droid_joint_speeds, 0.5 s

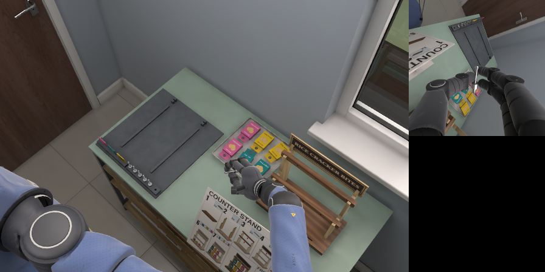R joints 83 89 -107 119 -28 21 76, 599 -390 337, 31 72 -62, 56 39 73, 4, tips 0 -15 176, 15 10 178, -15 13 178. Torso joints 904. Base. Camera 19 -694 1620, 43 31 -85, 52 -85 -4

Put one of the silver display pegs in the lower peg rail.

[0.08, -0.18, -0.11, -0.45, -0.37, 0.14, -0.87, 1.00, 0.000, 0.000, 0.000, 0.000, 0.000, 0.000, 0.000, 0.000, 0.000, 0.003, 0.000, 0.000, 0.000]
